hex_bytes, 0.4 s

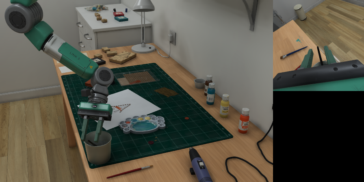R -169 634 938, -15 65 -75, -98 0 21, 36. Camera 775, -1 44 90, 100 2 0

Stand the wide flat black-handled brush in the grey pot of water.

8508035E7800800800006
